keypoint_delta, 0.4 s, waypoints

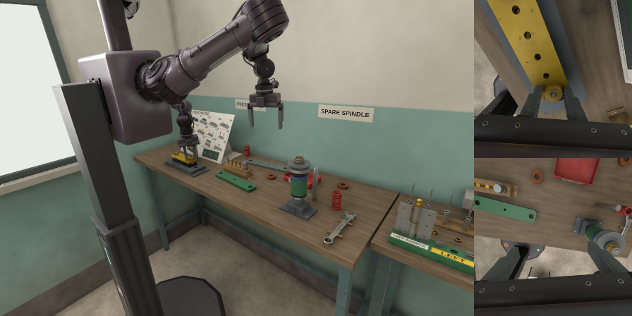R 94 243 929, 0 100 0, 87 0 -49, 110. L -297 480 1254, 1 100 1, 95 -1 31, 35. Base. Camera 561, -3 37 93, 100 8 0

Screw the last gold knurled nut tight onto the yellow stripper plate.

R500500500500501500500501499 L500501501467499533532499465 B500500500
